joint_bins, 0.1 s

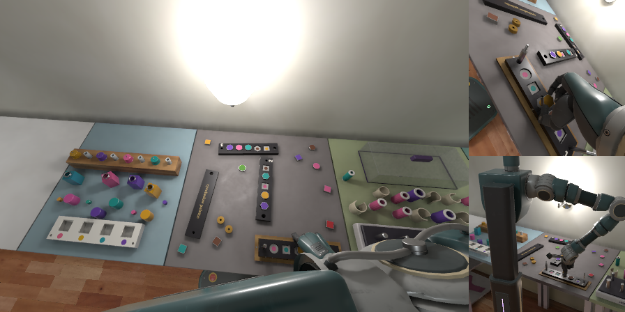R joints 28 78 -123 125 -54 -53 118, 147 -246 33, 0 0 -100, 96 27 0, 13, tips 18 28 107, 17 66 108, 7 45 63, -10 43 56, -22 42 51. Torso joints 826. Base. Camera 118 -17 753, 52 -9 -85, -17 -99 0

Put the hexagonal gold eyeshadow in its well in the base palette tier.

128 128 128 127 128 128 128 0 128 128 128 128 128 128 128 128 128 128 128 128 128 128 128 128 128 128 128
